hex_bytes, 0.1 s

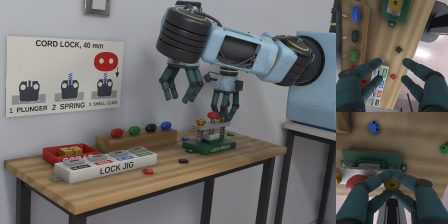R 203 261 1326, 0 100 0, 65 0 76, 0, tips 19 -6 130, 19 7 130, -19 5 130, -19 -4 129. L 49 178 1138, 0 100 0, 85 0 -52, 35, tips 19 26 131, 19 -26 131, -19 -25 132, -19 26 132. Base. Camera 360, 2 19 98, 100 -9 0

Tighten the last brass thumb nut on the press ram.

8008008008007FF992FFF800800800800800800800800800800800800800800800800800800ADE800800800800800800800800800800800800800800800
